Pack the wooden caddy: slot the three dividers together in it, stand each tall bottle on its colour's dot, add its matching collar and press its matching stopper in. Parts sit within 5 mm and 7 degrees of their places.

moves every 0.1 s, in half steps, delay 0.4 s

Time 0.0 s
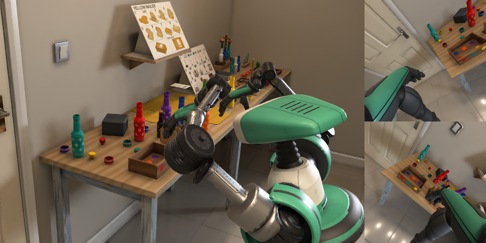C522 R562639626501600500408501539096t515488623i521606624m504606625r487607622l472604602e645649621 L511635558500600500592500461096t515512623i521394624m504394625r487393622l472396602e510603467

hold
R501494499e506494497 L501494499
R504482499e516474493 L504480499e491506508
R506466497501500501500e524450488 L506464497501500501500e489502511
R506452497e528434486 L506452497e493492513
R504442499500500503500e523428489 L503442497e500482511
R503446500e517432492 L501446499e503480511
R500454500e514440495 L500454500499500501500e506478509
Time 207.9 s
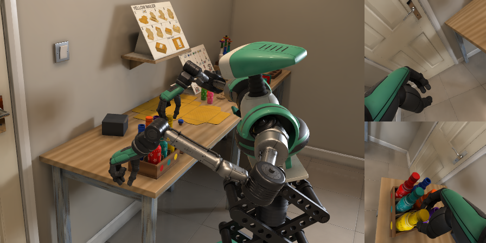C522 R496650651500600498410500456032t515522625i524570625m506570625r490543557l478541551e543635737 L465658523499600500594500465013t515467624i524439625m506439625r490460566l479460559e564639494

R515516622499506499500r500500502l500500502
R518530630500508500500r500500502
R518536630500510500500l500500502e675452511
R517542629500514500500e656460491
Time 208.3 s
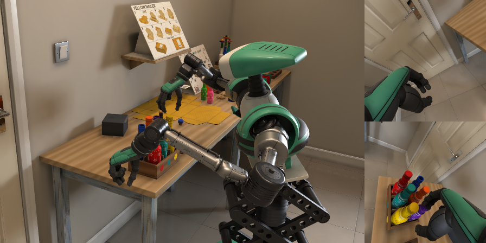C522 R497645663500600498410499457046t515516625i524577625m506577625r490541563l479539557e555632743 L465658523499600500594500465013t515467624i524439625m506439625r490460566l479460559e564639494

R517548629500516500500r500499501e632472478
R518552628503518500500
R517552626503518500500
R517554623500520500500
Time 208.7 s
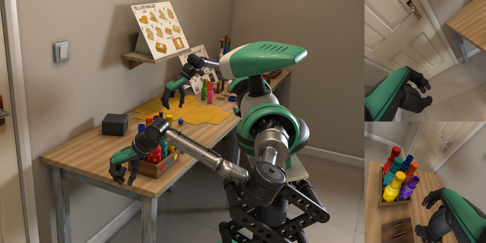C522 R500652689500600498407499463046t515516625i524577625m506577625r490541565l478539559e590624747 L465658523499600500594500465013t515467624i524439625m506439625r490460566l479460559e564639494

R515558622500518500500
R515560622503516500500e536502485
R517562620503514500500
R515564619501512501500
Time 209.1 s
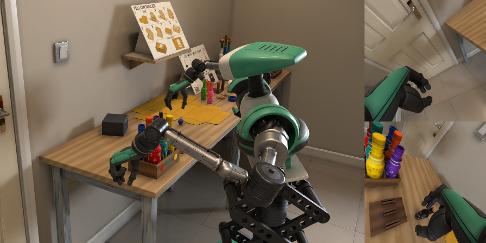C522 R503663715499600499403499476046t515516625i524577625m506577625r490540566l478539559e609619741 L465658523499600500594500465013t515467624i524439625m506439625r490460566l479460559e564639494

R515564616500510500500
R514564609501506499500
R513562599503504500500
R509554578
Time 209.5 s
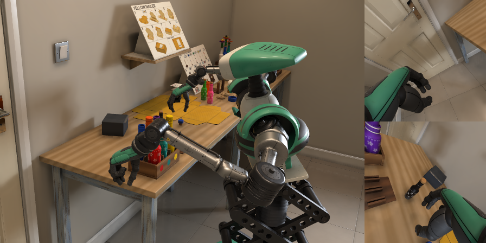C522 R506675739499600499401498486046t515516625i524577625m506577625r490540566l478539559e614620739 L465658523499600500594500465013t515467624i524439625m506439625r490460566l479460559e564639494

R506540552501502501500
R504522524
R501508507
hold
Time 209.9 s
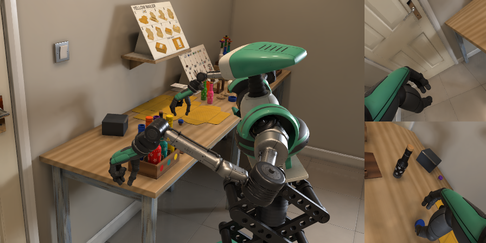C522 R509686758499600500401499489046t515516625i524577625m506577625r490540566l478539559e612622740 L465658523499600500594500465013t515467624i524439625m506439625r490460566l479460559e564639494

hold
R499510499t500506500i500495500m500495500
R499522499
R500532500i500495500m500495500
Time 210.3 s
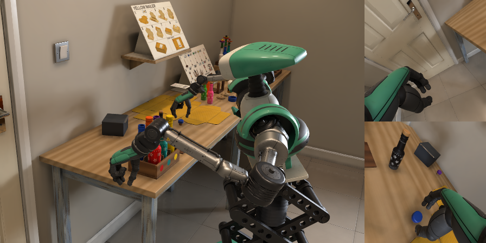C522 R509690763498600500401498490046t515516625i524577625m506577625r490540566l478539559e611624741 L465658523499600500594500465013t515467624i524439625m506439625r490460566l479460559e564639494

R500532500t500505500i500495500m500495500
R500526500t500504500i500495500m500495500
R500516500t500505500i500495500m500495500
R500508500t500505500i500495500m500495500
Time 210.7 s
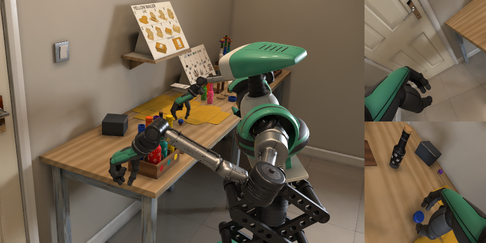C522 R509693763498600500401498490037t515521625i524573625m506573625r490540566l478539559e610624741 L465658523499600500594500465013t515467624i524439625m506439625r490460566l479460559e564639494

R500502500t500505500i500495500m500495500
Rt500500499i500501500m500495500
Rt500505498i500498499m500499499
Rt500511497i499496498m500497498r500500498l501500499
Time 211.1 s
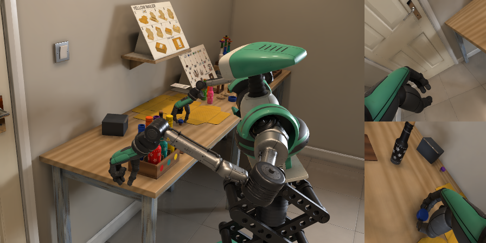C522 R509698763498600500401498490026t515526625i524567625m506567625r490540566l478539559e609625742 L465658523499600500594500465013t515467624i524439625m506439625r490460566l479460559e564639494

Rt501515497i499493499m500496498r500500497l501500497
Ri499494499m500494498
R500484497i499493499r500500497
R499460493i499493498r500500497l501501498e510500496
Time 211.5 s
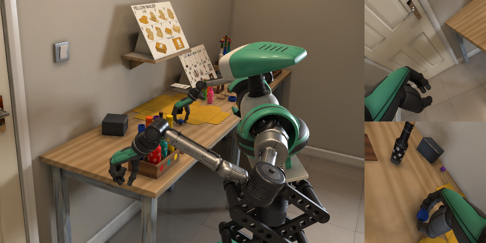C522 R509698763498600500401498490024t515526624i524566625m506565625r490540566l478539559e609625742 L465658523499600500594500465013t515467624i524439625m506439625r490460566l479460559e564639494

R492434474t501513497l501501498
R482416445m499493497r500500497l500500498
R474410413t502514496i499493498l500500498
R466412393499498499500t502515496r500501497l500500498
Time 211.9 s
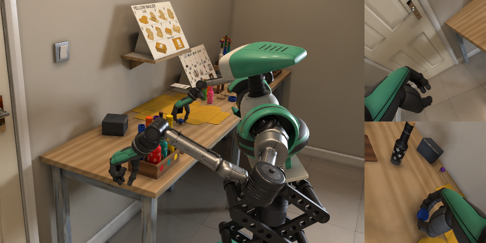C522 R509695762498600500401498490023t515528624i524566626m507566625r490540562l479540556e610625742 L465658523499600499594500465013t515467624i524439625m506439625r490460566l479460559e564639494

R462420384499496499500l500501498
R459426378499496499500e469496514
R459432375499494499500e454506519
R459434372500494500500r500501499l500501499
